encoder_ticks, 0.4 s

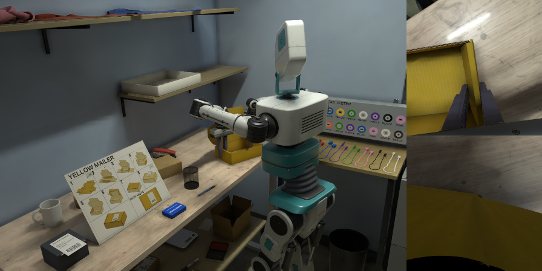R joints 82 45 -89 105 -96 86 -111, 449 -191 37, 0 2 -100, -15 -99 -2, 9. L joints 100 11 -113 83 -76 70 -122, 481 26 38, 0 -1 -100, 15 99 -1, 22. Torso joints 381. Base. Camera -863 1316 850, 71 -61 -35, -66 -75 -5
2978,2558,1039,3241,951,3028,785,9,3187,2178,760,2993,1178,2844,665,22,381,0,0,2048

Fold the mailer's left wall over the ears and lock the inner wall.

2980,2555,1036,3242,946,3035,790,0,3181,2205,769,3006,1179,2826,652,0,381,0,0,2048
